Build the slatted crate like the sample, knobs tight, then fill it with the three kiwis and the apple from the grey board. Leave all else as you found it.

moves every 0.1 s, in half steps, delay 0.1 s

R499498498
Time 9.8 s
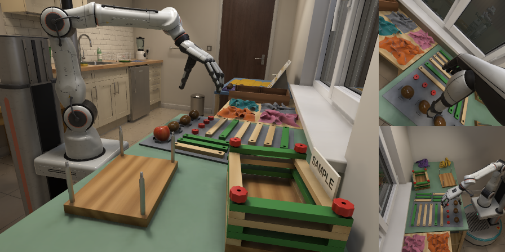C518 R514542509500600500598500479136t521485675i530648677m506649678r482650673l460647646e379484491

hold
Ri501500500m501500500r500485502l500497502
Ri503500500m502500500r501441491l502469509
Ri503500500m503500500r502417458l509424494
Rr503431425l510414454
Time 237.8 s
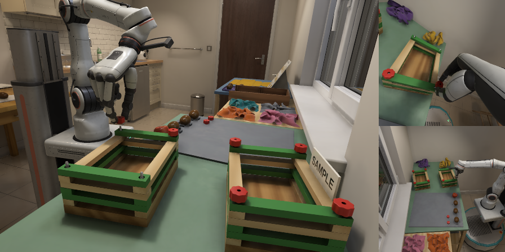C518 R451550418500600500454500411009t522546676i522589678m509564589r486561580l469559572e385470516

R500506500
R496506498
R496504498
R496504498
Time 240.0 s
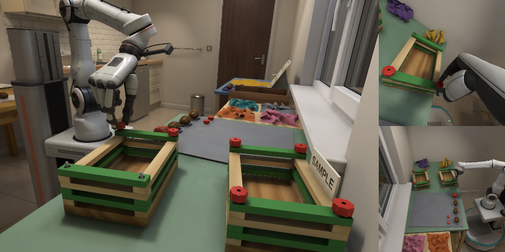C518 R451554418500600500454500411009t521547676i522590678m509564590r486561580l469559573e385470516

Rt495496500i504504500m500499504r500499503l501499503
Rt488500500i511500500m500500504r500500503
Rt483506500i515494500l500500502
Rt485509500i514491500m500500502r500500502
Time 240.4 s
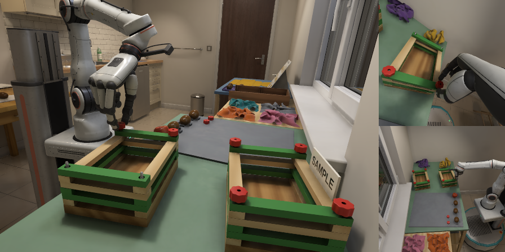C518 R451554418500600500454500411013t513544676i530593678m509563595r486560584l469558576e385470516

Rt493509500i507491500m500500502l501500502
Rt502510500i499491499r500499502
Rt508511499i494489498m500500502
Rt511507500i495492498
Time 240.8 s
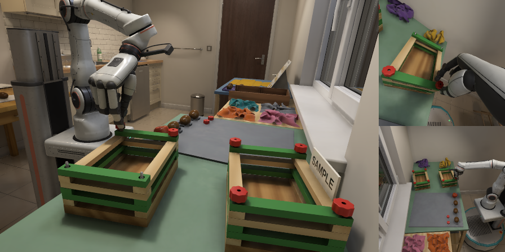C518 R451554418500600500454500411000t503554677i539582678m509563597r486559586l470558578e385470516

Rt510506499r500500501l500500501
Rt510506499i495494497
Rt511506498i494494497
Rt512506498i493494497m500500501
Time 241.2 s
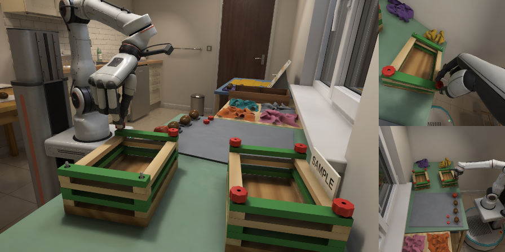C518 R451554418500600500454500411000t506552677i535584678m509563598r486559588l469558579e385470516

Rt513507498i493493497
Rt514508497i493492496
Rt514510497i494491497
Ri495490497
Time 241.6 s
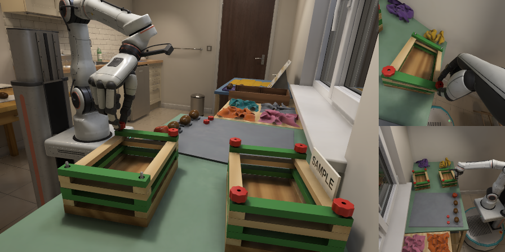C518 R451554418500600500454500411008t514547677i527589678m509563599r486559588l469558579e385470516

R500498500t506501500i496500500
Rt504499499i499502499r500500501
Rt502497499i500504499
Rt499498499i502503499
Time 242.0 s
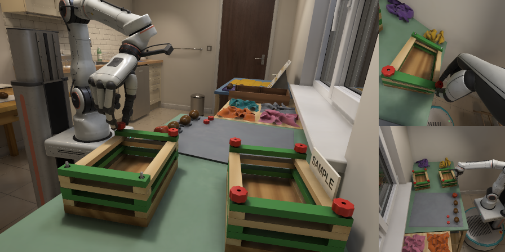C518 R451554418500600500454500411012t520544677i522592678m509563599r486559588l469558579e385470516

Rt492500500i508500500
Rt485504500i514496500
Rt483508500i515492500
Rt490509500i510491500
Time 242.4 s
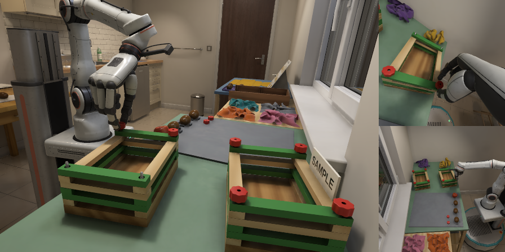C518 R451554418500600500454500411011t509545677i534591678m509563599r486559588l469558579e385470516

Rt499510499i502491499
Rt507511499i496490498
Rt509511499i494489498
Rt510507500i495492498
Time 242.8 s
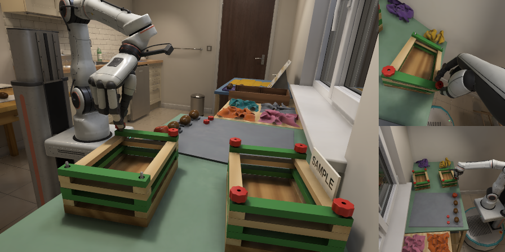C518 R451554418500600500454500411000t504553676i539583677m509563599r486559588l469558579e385470516

Rt510507499i495493497
Rt511507499i494494497
Rt512507498i494493497
Rt512508497i493493497
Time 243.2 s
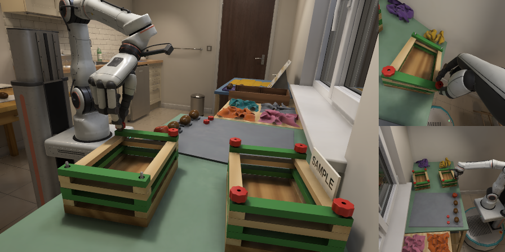C518 R451554418500600500454500411002t507550677i534585678m509563599r486559588l469558579e385470516

Rt513509497i493492497
Rt512510496i493491496
Rt511511497i495490497
Rt509512496i497490497
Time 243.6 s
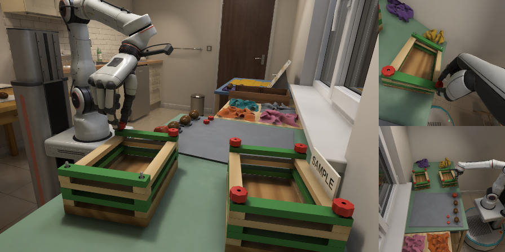C518 R451554418500600500454500411008t517547677i525589678m509563599r486559588l469558579e385470516

Rt503499500i497502500
Rt502496500i499505500
Rt500496500i500505500
Rt495498500i506502500
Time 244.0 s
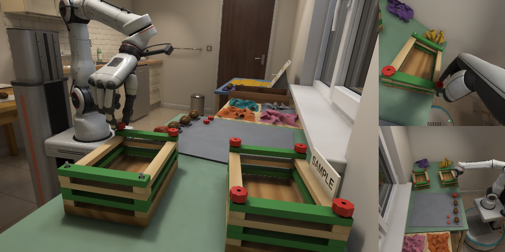C518 R451554418500600500454500411013t521544677i522592678m509563599r486559588l469558579e385470516

Rt487502500i512498500
Rt483507500i516493500
Rt486509499i513492499
Rt495510499i505492499
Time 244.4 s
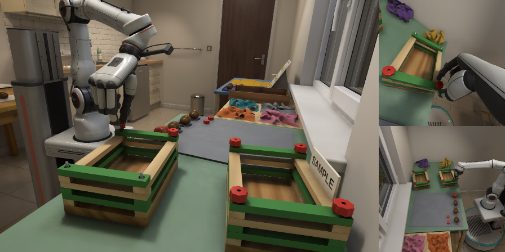C518 R451554418500600500454500411008t505546677i537589678m509563599r486559588l469558579e385470516

Rt504511499i498490498
Rt509511499i494489498
Rt510507500
Ri496494498
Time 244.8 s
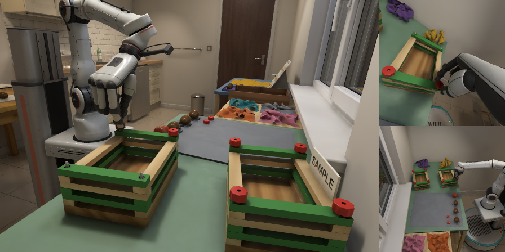C518 R451554418500600500454500411000t504554676i538582678m509563599r486559588l469558579e385470516

Rt510506499i495494498
Rt511506498i494495497
Rt513506498i493494497
Rt514507497i493494497
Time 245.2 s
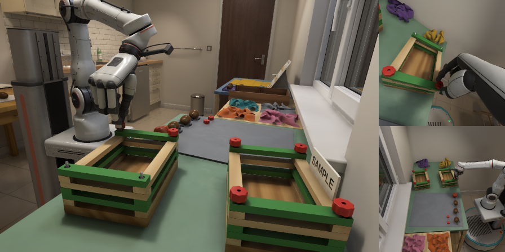C518 R451554418500600500454500411002t508551677i534585678m509563599r486559588l469558579e385470516

Rt514509497i493492497
Rt513510497i494491497
Rt511512497i495490497
Rt505501499i496501499
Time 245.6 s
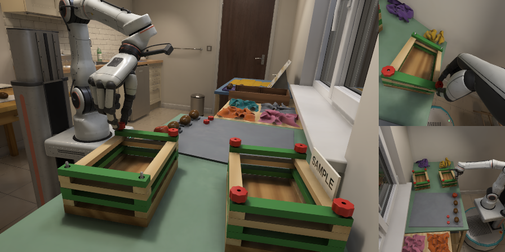C518 R451554418500600500454500411009t517545677i524589678m509563599r486559588l469558579e385470516

Rt504498499i499503500
Rt502497499i500504500
Rt498498500i503503500
Rt490501500i509500500
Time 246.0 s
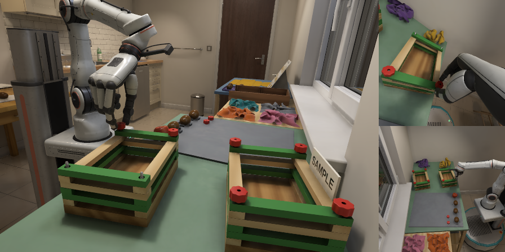C518 R451554418500600500454500411014t521543676i522593678m509563599r486559588l469558579e385470516

Rt484505500i515495500
Rt484509500i515492500
Rt491509500i508492500
Rt501510499i501491498
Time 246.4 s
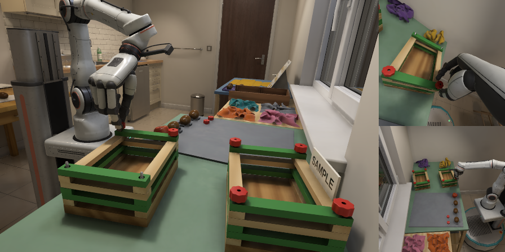C518 R451554418500600500454500411006t503548677i539587678m509563599r486559588l469558579e385470516

Rt508511499i495489498
Rt509511498i494489497
Rt510507500i495492498
Rt510507499i495493497
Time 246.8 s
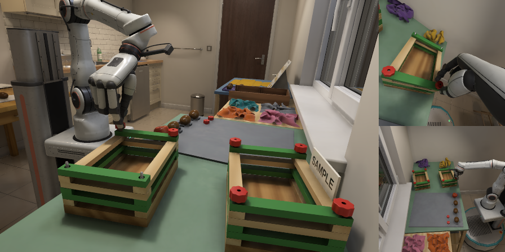C518 R451554418500600500454500411000t504553676i537583678m509563599r486559588l469558579e385470516

Rt512506499i495493497
Rt513507498i494494497
Rt514508497i493493496
Rt514509497i492492496
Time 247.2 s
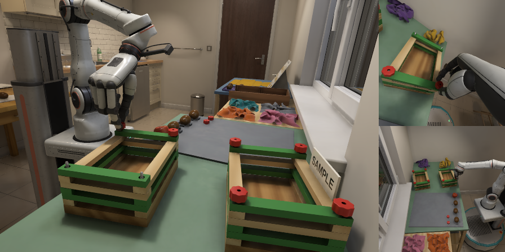C518 R451554418500600500454500411004t509549677i533587678m509563599r486559588l469558579e385470516

Rt513510497i493491497
Rt511511497i495490497
hold
Rt503498499i498502500
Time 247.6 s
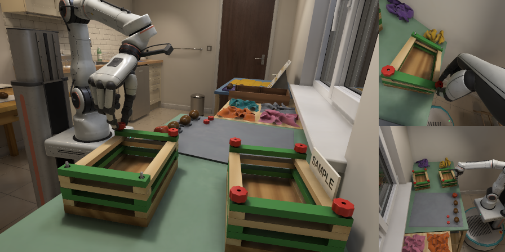C518 R451554418500600500454500411008t520546677i523589678m509563599r486559588l469558579e385470516

Rt501496499i499505500
Rt499496499i501504500
Rt493499500i507502500
Rt486503500i513497500
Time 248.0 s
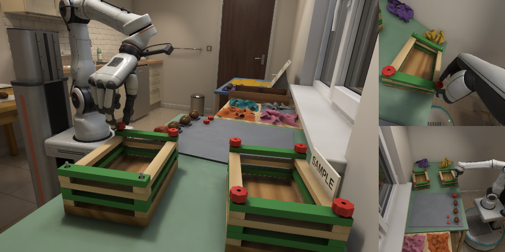C518 R451554418500600500454500411014t520543676i523593678m509563599r486559588l469558579e385470516

Rt483508500i515493500
Rt488509500i511491500
Rt497510500i504491499
Rt505511499i497490498
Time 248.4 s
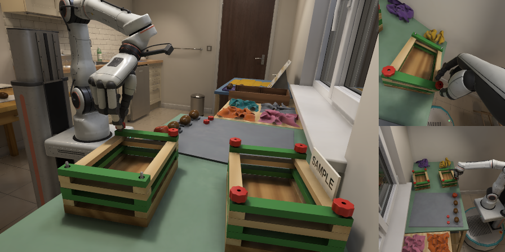C518 R451554418500600500454500411003t502550676i540586678m509563599r486559588l469558579e385470516

Rt509511499i494489497
Rt510507499i495493498
Rt510506499i496494498
Rt511505499i495494498
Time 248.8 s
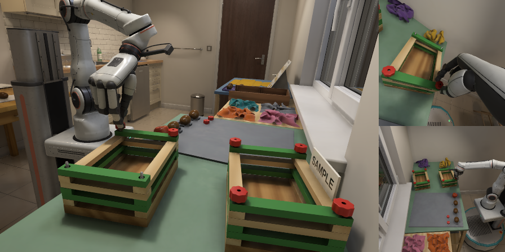C518 R451554418500600500454500411000t505554676i537582678m509563599r486559588l469558579e385470516

Rt511506498i494494497
Rt512507498i493494497
Rt513508497i493493496
Rt513509497i493492497
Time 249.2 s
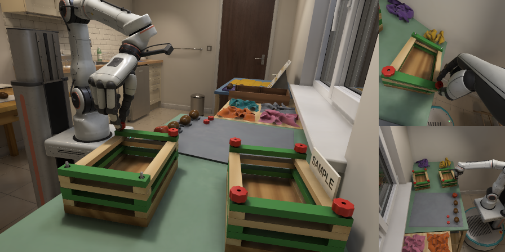C518 R451554418500600500454500411004t510549677i531586678m509563599r486559588l469558579e385470516

Rt512510497i494491497
Rt511512497
Rt505500500i497501500
Rt503497499i499504500
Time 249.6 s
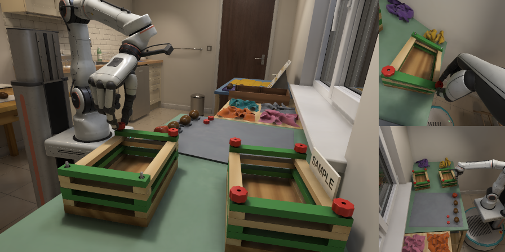C518 R451554418500600500454500411009t519545677i522589678m509563599r486559588l469558579e385470516

Rt502497499i500505500
Rt496498499i504503499
Rt489501500i511499500
Rt483506500i515494500
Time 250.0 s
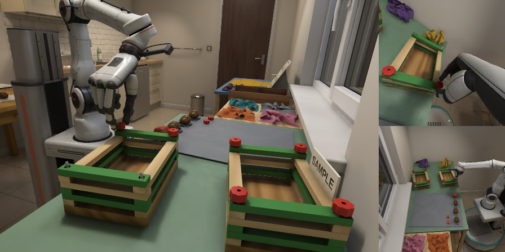C518 R451554418500600500454500411014t519542676i525594677m509563599r486559588l469558579e385470516

Rt485509500i514492500
Rt493510500i507492500
Rt502510500i499491499
R500500500t508511499i494489497
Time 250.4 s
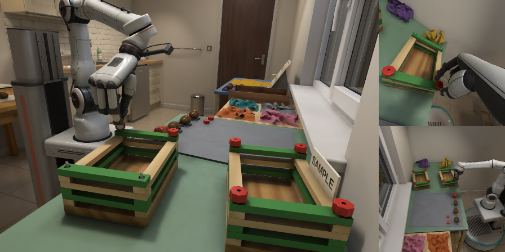C518 R451554418500600500454500411001t502552676i540585678m509563599r486559588l469558579e385470516

Rt510508500
Rt510507499i496493498
Rt511506499i496493498
Rt512506498i495494497
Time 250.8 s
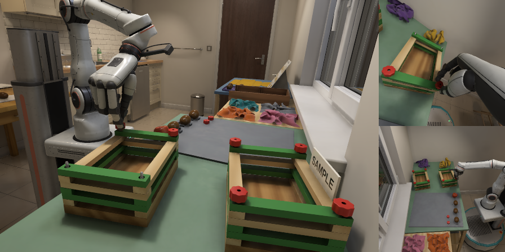C518 R451554418500600500454500411000t505553677i537583678m509563599r486559588l469558579e385470516

Rt513506498i493494497
Rt514507498i492494497
Rt514508497i492492497
Rt514510497i494491497
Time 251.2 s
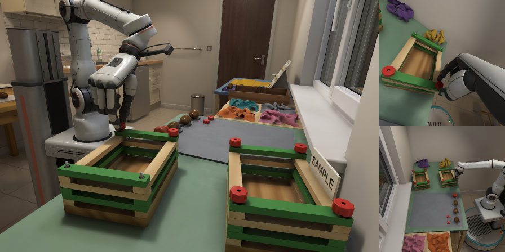C518 R451554418500600500454500411007t511547677i529588678m509563599r486559588l469558579e385470516

Rt512512497i495490497
Rt505501500i496500500
Rt503499499i498503499
Rt501496499i500504499
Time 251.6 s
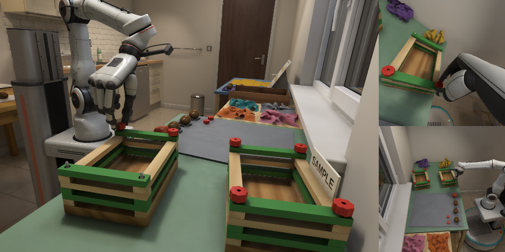C518 R451554418500600500454500411010t520545677i521590678m509563599r486559588l469558579e385470516

Rt499497499i503503499
Rt492500500i509501501
Rt485505500i514496501
Rt483509500i515492500
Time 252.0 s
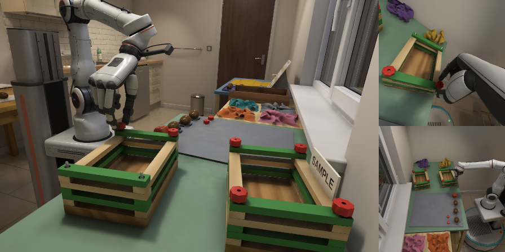C518 R451554418500600500454500411014t515543676i528593678m509563599r486559588l469558579e385470516

Rt489509500i509491499
Rt499509500i502491499
Rt507511499i496490498
Rt509511499i494489498
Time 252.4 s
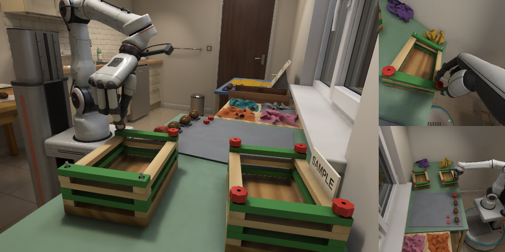C518 R451554418500600500454500411000t503553677i539582677m509563599r486559588l469558579e385470516

Rt510507499i495493498
Rt510506499i495494498
Rt511506498i495494497
Rt511507498i494494497
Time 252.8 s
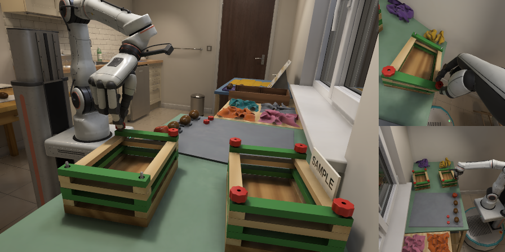C518 R451554418500600500454500411000t506552677i536583678m509563599r486559588l469558579e385470516

Rt512507498i493494497
Rt513508497i493493497
Rt513509497i494492497
Rt512511497i495491497
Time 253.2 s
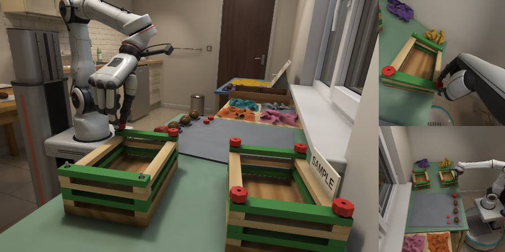C518 R451554418500600500454500411007t514547677i527588678m509563599r486559588l469558579e385470516

hold
Rt504500499i497502499
Rt503497499i499505500
Rt501496499i500505500
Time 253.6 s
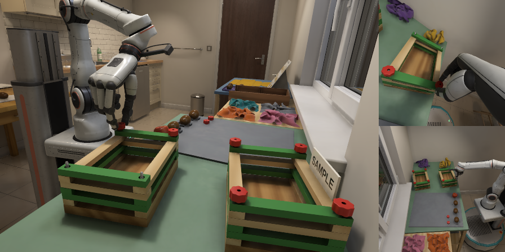C518 R451554418500600500454500411010t520545677i522590678m509563599r486559588l469558579e385470516

Rt495498500i506502500
Rt487502500i512498500
Rt483507500i516493500
Rt486509500i513492500
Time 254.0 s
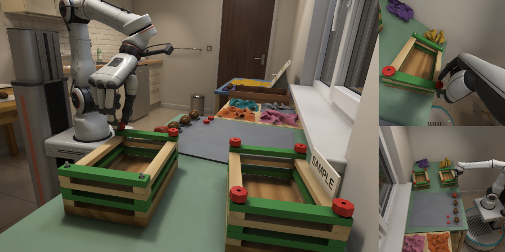C518 R451554418500600500454500411013t512544676i532592678m509563599r486559588l469558579e385470516

Rt495510500i505492499
Rt504511499i498490498
Rt509512499i494489498
Rt510507499i495492498
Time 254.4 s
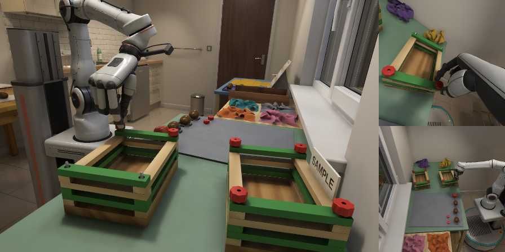C518 R451554418500600500454500411000t504554676i539582677m509563599r486559588l469558579e385470516

Ri495494498
Rt511506499i495494497
Rt512506498i494494497
Rt513507498i493494497
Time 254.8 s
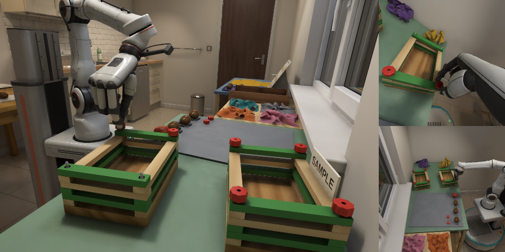C518 R451554418500600500454500411000t506552677i535584678m509563599r486559588l469558579e385470516

Rt514508497i493493497
Rt514509497i493492497
Rt513511497i494491497
Rt512512497i496490497
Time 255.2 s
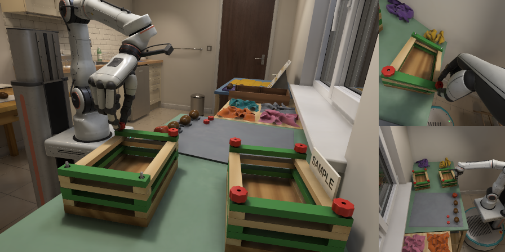C518 R451554418500600500454499411009t515546677i526589678m509563599r486559588l469558579e385470516

Rt505501499i496500499
Rt502498499i498503500
Rt501497499i500504500
Rt498498500i504503500
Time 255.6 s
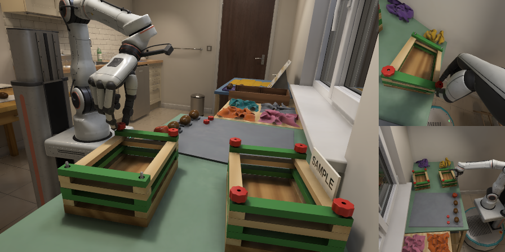C518 R451554418500600500454500411012t520543676i521592678m509563599r486559588l469558579e385470516

Rt491501500i510500500
Rt484505500i515495500
Rt484509500i515492500
Rt491509500i508492500
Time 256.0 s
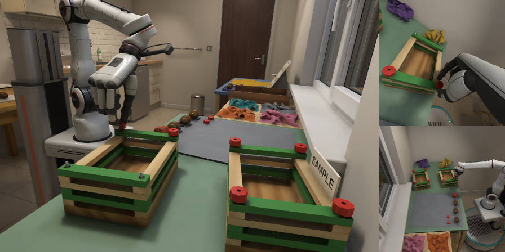C518 R451554418500600500454500411010t508545676i535590678m509563599r486559588l469558579e385470516

Rt500510500i500491499
Rt507511499i494489497
Rt509511499i494489497
Rt510507499i496493498
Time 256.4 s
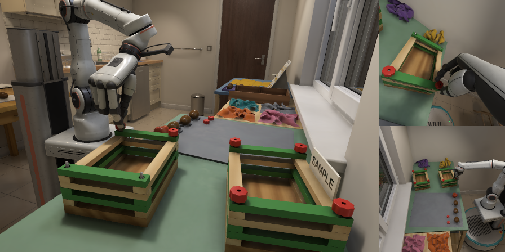C518 R451554418500600500454500411000t504554677i538582678m509563599r486559588l469558579e385470516

Rt511506499i496494498
Rt512506498i495494497
Rt512507498i494494497
R500500500t512508497i493494496
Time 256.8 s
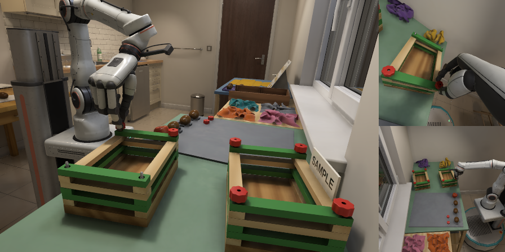C518 R451554418500600500454500411002t508550677i535584678m509563599r486559588l469558579e385470516

Rt512509497i492493497
Rt512510497i493492497
Rt511511496i494491497
Rt509512496
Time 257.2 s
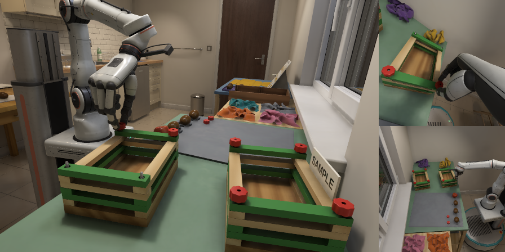C518 R451554418500600500454500411008t517547677i525589678m509563599r486559588l469558579e385470516

Rt504499499i498502500
Rt502496500i500505500
Rt499496500i501505500
Rt493499500i507502500
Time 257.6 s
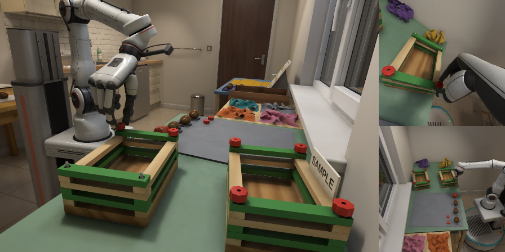C518 R451554418500600500454500411013t521543676i522592678m509563599r486559588l469558579e385470516

Rt486503500i513497500
Rt483508500i516493500
Rt488509500i511491500
Rt497510499i504491499
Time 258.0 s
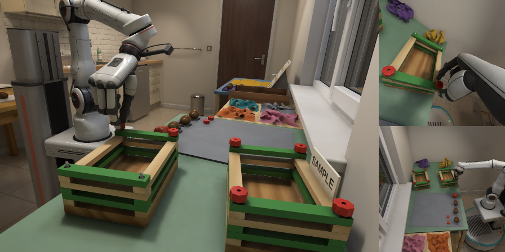C518 R451554418500600500454500411007t505547677i538589678m509563599r486559588l469558579e385470516

Rt505511499i496490498
Rt509511498i494489497
Rt510507499i495493498
hold
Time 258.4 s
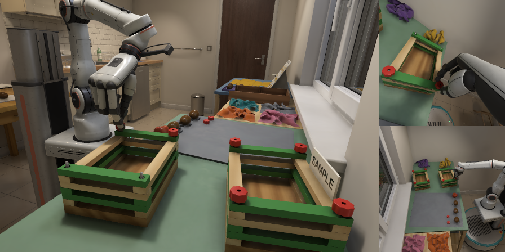C518 R451554418500600500454500411000t504554676i537582677m509563599r486559588l469558579e385470516

Rt511506499i495494497
Rt512506499i494494498
Rt513507498i493494497
Rt514508497i493493497
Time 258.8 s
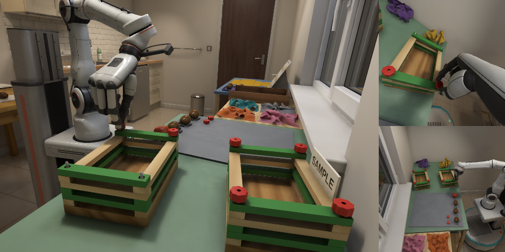C518 R451554418500600500454500411003t508550677i533585678m509563599r486559588l469558579e385470516

Rt514509497i493492497
Rt513511497i494491497
Rt512512497i496490497
Rt505501499i497501499
